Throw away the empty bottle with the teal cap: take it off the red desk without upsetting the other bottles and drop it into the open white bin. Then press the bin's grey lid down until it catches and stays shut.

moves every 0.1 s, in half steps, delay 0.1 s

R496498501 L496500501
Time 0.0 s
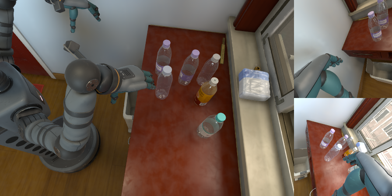C564 R493623318500600500579500562096t515488623i521606624m504606625r487607622l472604602e452630278 L443637403500600500421500438096t515512623i521394624m504394625r487393622l472396602e368618413

R503500497502504499500t500506501i500494501m500494500r500494500l500496502
R512500491506508500500t500511501i500489501m500488500r500488500l500491504
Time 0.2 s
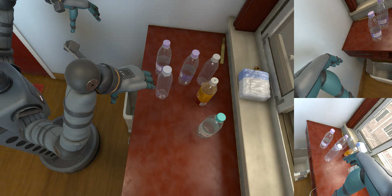C564 R493623318500600501579500561096t515489624i521604625m504605625r487605622l472603603e452630278 L443637403500600500421500438096t515512623i521394624m504394625r487393622l472396602e368618413

R522502485513516500500t500511501i500488501m500488500r500488500
R533502479518522497500t500512500i500488500m500488500r500488500 L497498499
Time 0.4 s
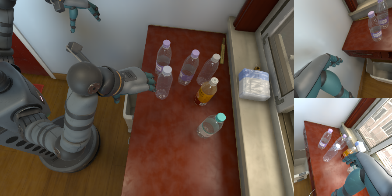C564 R496623317500600505583497556082t515498624i521595626m504596625r488596622l472597606e452631277 L443637403500600500421500438096t515512623i521394624m504394625r487393622l472396602e368618413

R540502476520524497500t500505501i500498500m500499500r500494500l501495503
R542502476523528498500t501517500i500492500m500496500r500495500l501494503
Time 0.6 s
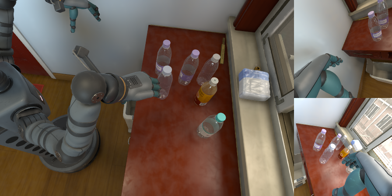C564 R501623314502599513587492548072t515504625i521589626m504591625r488590622l472595607e453633275 L443637403500600500421500438096t515512623i521394624m504394625r487393622l472396602e368618413

R543504478523530498500t500504500i500497500m500496500r500497500l501494502
R545506477522528496500t500508500i500496500m500496500l500496501
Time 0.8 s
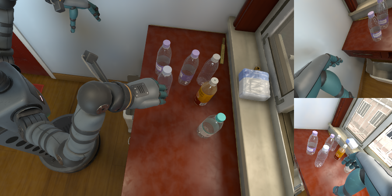C564 R506624312504598521592488537061t516512625i521586626m504589625r488588622l473590609e453636273 L443637402500600500421500438096t515512623i521394624m504394625r487393622l472396602e368618413

R545506477522528496500t501521497i500487499m500490499
R544506479523530498500t500496500i500501500m500498500
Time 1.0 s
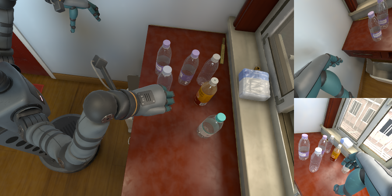C564 R512625310508595529595484526052t516517625i521582626m504586625r488587622l473588609e454638271 L443637403500600500421500438096t515512623i521394624m504394625r487393622l472396602e368618413

R544508481523530498500i500504500
R544510481523528498500
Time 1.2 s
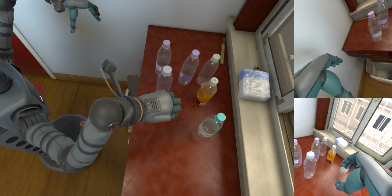C564 R517625308512593536597482513057t516513625i521584626m504585625r488587622l472588609e454640270 L443637403500600500421500438096t515512623i521394624m504394625r487393622l472396602e368618413

R544510481523528498500
R544510481522530496500m500501500
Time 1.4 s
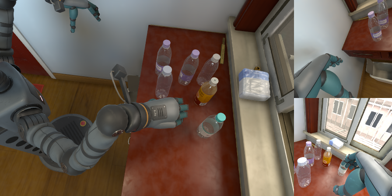C564 R522626306517589542598481501063t515508625i521586626m504586625r488587622l472588609e454642269 L443637403500600500421500438096t515512623i521394624m504394625r487393622l472396602e368618413

R543512484524530495500
R544512486525528497500
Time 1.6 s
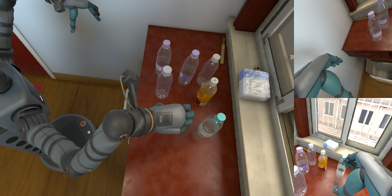C564 R528628304524585548597480488064t515507625i521586626m504586625r488587622l472588609e455645267 L443637403500600500421500438096t515512623i521394624m504394625r487393622l472396602e368618413

R544512486523528498500
R542512486523528498500
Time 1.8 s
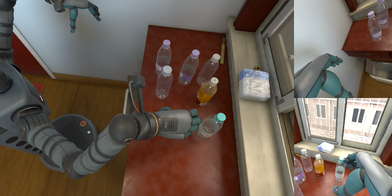C564 R533629303529580552595481476064t515507625i521586626m504586625r488587622l472588609e455647267 L443637403500600500421500438096t515512623i521394624m504394625r487393622l472396602e368618413

R543514488523530498500
R545516489523530498500
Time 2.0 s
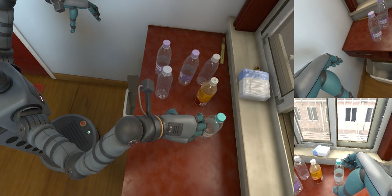C564 R539631302536575555592483464064t515507625i521586626m504586625r488587622l472588609e456648267 L443637403500600500421500438096t515512623i521394624m504394625r487393622l472396602e368618413

R545516489523528498500
R543516490523528498500
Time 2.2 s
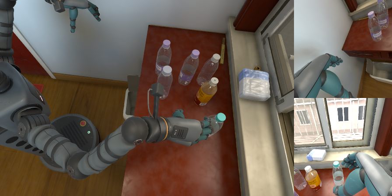C564 R544632300542570558587486453064t515507625i521586626m504586625r488587622l472588609e456649267 L443637403500600500421500438096t515512623i521394624m504394625r487393622l472396602e368618413

R542516493522530496500
R543518495522530496500
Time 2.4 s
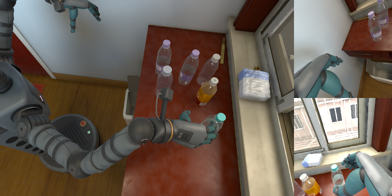C564 R550634299549565558581490443064t515507625i521586626m504586625r488587622l472588609e457650268 L443637403500600500421500438096t515512623i521394624m504394625r487393622l472396602e368618413

R541518495523528498500
R537516497521524499500
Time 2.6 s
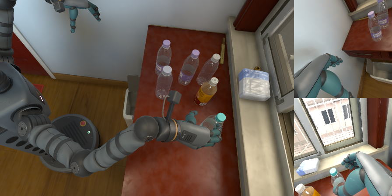C564 R555636299556559558575494434064t515507625i521586626m504586625r488587622l472588609e458651270 L443637403500600500421500438096t515512623i521394624m504394625r487393622l472396602e368618413

R529512498516520498500
R519508499510514498500
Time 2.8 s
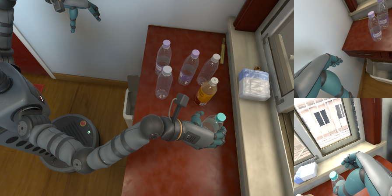C564 R559638299561555557569499428064t515507625i521586626m504586625r488587622l472588609e459651272 L443637403500600500421500438096t515512623i521394624m504394625r487393622l472396602e368618413

R508502499506508498500
hold
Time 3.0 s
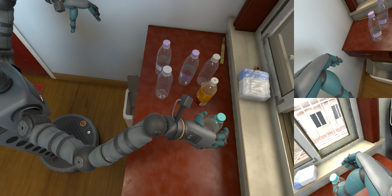C564 R561638298563553556567500426064t515507625i521586626m504586625r488587622l472588609e460651272 L443637403500600500421500438096t515512623i521394624m504394625r487393622l472396602e368618413

hold
hold
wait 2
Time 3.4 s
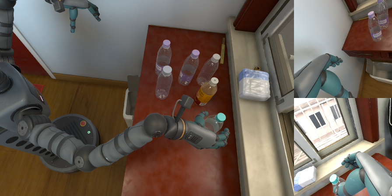C564 R561638298563553556567500425064t515507625i521586626m504586625r488587622l472588609e460651272 L443637403500600500421500438096t515512623i521394624m504394625r487393622l472396602e368618413

R494498500
R492496501
hold
